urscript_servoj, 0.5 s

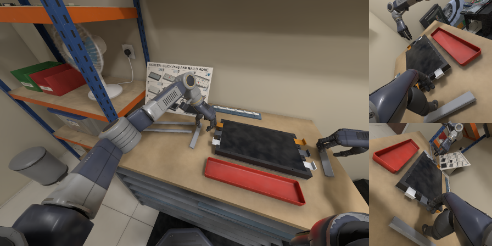R joints 86 81 -61 46 105 -100 -100, 389 -610 83, 20 -5 -98, 52 85 6, 34, tips 15 22 125, 24 70 126, 6 71 126, -10 40 66, -21 39 59. L joints -8 84 -60 39 91 -87 -65, 547 -114 86, 7 5 -100, 32 94 7, 28, tips 15 -25 124, 24 -68 126, 6 -70 125, -10 -40 66, -21 -39 59. Torso joints 494. Base. Camera 117 -6 514, 73 -2 -68, -3 -100 0
servoj([1.5003, 1.4060, -1.0717, 0.7947, 1.8383, -1.7434, -1.7368]) # right
rq_move(164) # right
set_thumb([0.015, 0.022, 0.125]) # right
set_index([0.024, 0.070, 0.126]) # right
set_middle([0.006, 0.071, 0.126]) # right
set_ring([-0.010, 0.040, 0.066]) # right
set_little([-0.021, 0.039, 0.059]) # right
servoj([-0.1390, 1.4631, -1.0446, 0.6778, 1.5905, -1.5215, -1.1428]) # left
rq_move(180) # left
set_thumb([0.015, -0.025, 0.124]) # left
set_index([0.024, -0.068, 0.126]) # left
set_middle([0.006, -0.070, 0.125]) # left
set_ring([-0.010, -0.040, 0.066]) # left
set_little([-0.021, -0.039, 0.059]) # left
set_torso([0.494])
set_base([0.000, 0.000, 0.0000])

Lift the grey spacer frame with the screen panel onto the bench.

servoj([1.4697, 1.3988, -1.0655, 0.7912, 1.8588, -1.7796, -1.6993]) # right
rq_move(230) # right
set_thumb([0.015, 0.038, 0.122]) # right
set_index([0.023, 0.057, 0.124]) # right
set_middle([0.006, 0.059, 0.124]) # right
set_ring([-0.010, 0.040, 0.065]) # right
set_little([-0.021, 0.039, 0.058]) # right
servoj([-0.1513, 1.4440, -1.0316, 0.6676, 1.6332, -1.4324, -1.1352]) # left
rq_move(220) # left
set_thumb([0.015, -0.032, 0.124]) # left
set_index([0.024, -0.062, 0.126]) # left
set_middle([0.006, -0.062, 0.125]) # left
set_ring([-0.010, -0.041, 0.065]) # left
set_base([0.000, 0.000, -0.0004])
